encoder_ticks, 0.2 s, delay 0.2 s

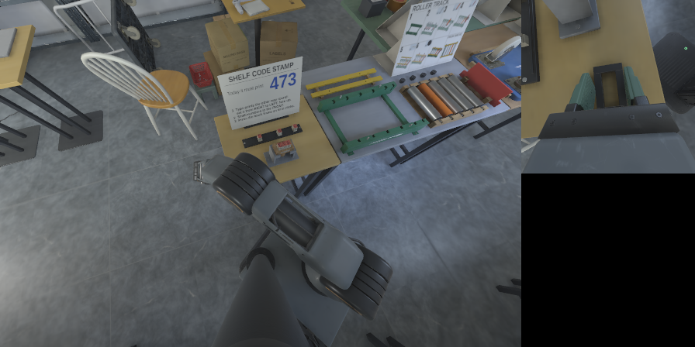R joints -92 64 82 140 -77 152, 166 430 824, 65 -47 -61, -58 -81 0, 47. Torso joints 522. Base. Camera -16 202 1525, 29 23 -93, 62 -78 0
1004,2771,2976,3638,1169,3778,47,522,0,0,2048

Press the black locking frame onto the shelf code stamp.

1007,2669,3025,3643,1129,3743,36,523,0,0,2048
